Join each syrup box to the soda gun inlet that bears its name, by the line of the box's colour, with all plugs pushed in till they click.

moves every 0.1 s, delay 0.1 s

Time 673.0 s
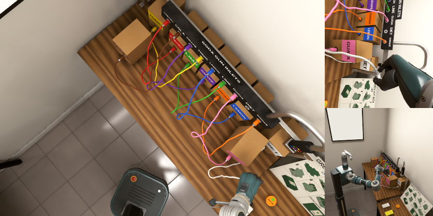C586 R605758194572570499502500600004t516533624i516558625m506545563r490543556l478542551e594732093

R494481546500478500500
R492485548501479500500
R488489552501480500500
R485497554501480500500e497492535
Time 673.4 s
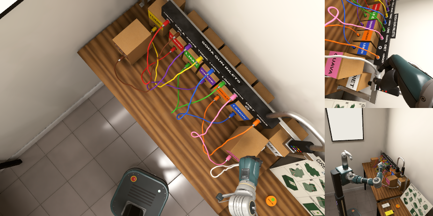C586 R603752212570570517476500597004t516533624i516558625m506545563r490543556l478542551e594729101

R483504555501482500500
R483508554501483500500
R482511554500484500500
R482512554500485500500
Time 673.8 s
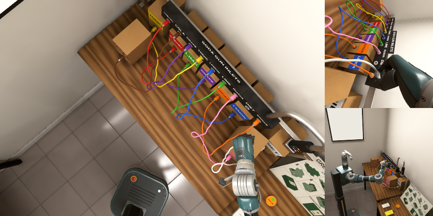C586 R597754235563570534453500588004t516533624i516558625m506545563r490543556l478542551e592727116

R481512552501485500500
R484510544501487500500e487506538
R488506532501491500500e489505528
R492503519501495500500e492503518
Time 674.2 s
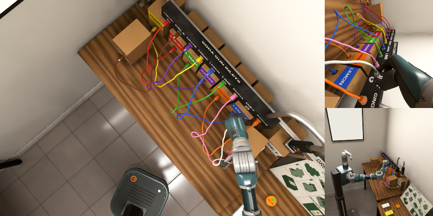C586 R590759256556570545437500578004t516533624i516558625m506545563r490543556l478542551e587729134

R495501508500497500500
R498500501500499500500
Rt503527489i505472487m500500499
Rt502519493i503480492r500500499l500500499
